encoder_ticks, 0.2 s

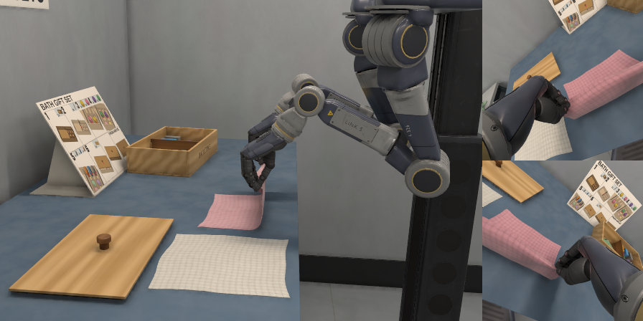R joints 18 -16 -36 129 -16 -79 14, 352 -111 114, 0 5 -100, 100 -1 0, 0, tips 14 39 123, 21 47 125, 4 46 125, -13 47 121, -27 49 109. L joints 29 -19 -46 129 -18 -78 9, 352 107 114, 0 -5 -100, -100 1 0, 0, tips 14 -43 122, 22 -47 125, 3 -45 125, -13 -47 122, -28 -49 109. Torso joints 636. Base. Camera 301 1261 475, 8 -96 -26, -100 -8 2
2249,1864,1633,3517,1862,1148,2203,0,14,39,123,21,47,125,4,46,125,-13,47,121,-27,49,109,2375,1832,1530,3514,1846,1166,2152,0,14,-43,122,22,-47,125,3,-45,125,-13,-47,122,-28,-49,109,636,0,0,2048

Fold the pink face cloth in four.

2262,1926,1630,3472,1893,1139,2215,0,20,70,107,19,29,115,5,38,119,-13,48,121,-27,49,109,2394,1904,1508,3468,1877,1150,2183,0,19,-68,108,18,-29,115,5,-38,120,-13,-47,122,-28,-49,109,636,0,0,2048
